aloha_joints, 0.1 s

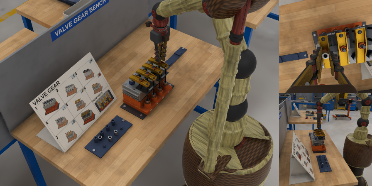R joints 12 2 30 97 0 51 167, 533 -109 232, 1 0 -100, -1 100 0, 16. Torso joints 190. Base. Camera -424 941 1451, 50 -47 -72, -70 -71 -2
[0.214, 0.029, 0.517, 1.692, 0.000, 0.893, 2.918, 0.12, 0.190, 0.000, 0.000, 0.000]

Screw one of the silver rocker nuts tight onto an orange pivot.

[0.214, 0.033, 0.516, 1.689, 0.000, 0.894, 2.917, 0.24, 0.190, 0.000, 0.000, 0.000]
